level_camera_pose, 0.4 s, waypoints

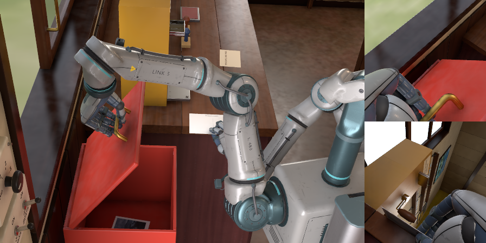R 153 1041 1239, -38 36 85, -15 -93 32, 0, tips 18 48 118, 21 59 121, 6 58 118, -12 72 120, -28 74 108. L -111 739 910, 55 82 14, 82 -50 -28, 0, tips 17 -37 119, 22 -51 120, 5 -43 121, -12 -48 120, -27 -50 106. Camera 1038, 3 63 78, 100 -5 0
R538760560462536585485407532000t500500500i500500500m500500500r500500500l500500500 L472685477555582514582450472000t500500500i500500500m500500500r500500500l500500500

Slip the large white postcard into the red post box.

R539745559462540583485408537000t505530477i499484493m499485491 L473684477555582514582450472000t500467480i496528484m501511493r500499500l500499500
